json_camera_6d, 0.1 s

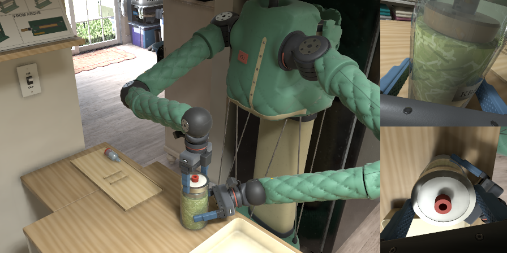R 17 169 1160, -2 88 48, 57 -39 73, 88. L 14 264 1212, -97 23 -6, -17 -48 86, 91. Base. Camera 874, 2 -88 -48
{"right": {"position": [0.017, 0.169, 1.160], "rotation": [-0.824, -0.285, 0.490, 0.566, -0.390, 0.726], "gripper": 0.088}, "left": {"position": [0.014, 0.264, 1.212], "rotation": [-0.172, -0.848, -0.502, -0.169, -0.476, 0.863], "gripper": 0.091}, "base": [0.000, 0.000, 0.000]}

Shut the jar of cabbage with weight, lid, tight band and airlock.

{"right": {"position": [0.015, 0.169, 1.160], "rotation": [-0.824, -0.285, 0.489, 0.566, -0.391, 0.726], "gripper": 0.101}, "left": {"position": [0.014, 0.264, 1.212], "rotation": [-0.171, -0.846, -0.504, -0.173, -0.478, 0.861], "gripper": 0.070}, "base": [0.000, 0.000, 0.000]}
